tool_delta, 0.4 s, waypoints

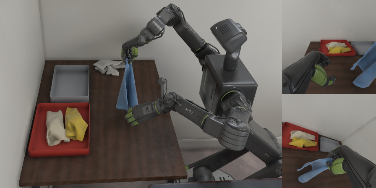R -7 811 1451, -1 100 1, -92 -1 39, 0, tips 16 48 121, 23 59 125, 4 58 124, -13 54 122, -28 55 109. L 34 965 1262, -22 78 59, 94 2 33, 42, tips 15 -19 124, 21 -75 125, 4 -77 125, -12 -77 122, -28 -79 109. Base. Camera 1935, 3 56 83, 100 -6 0

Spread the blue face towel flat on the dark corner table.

R502504499500499518500t503523487i497482493m500492497r500501500l500501500 L506501524510511487498t500501500i500501500m500502500r500502500l500500500 B500500500
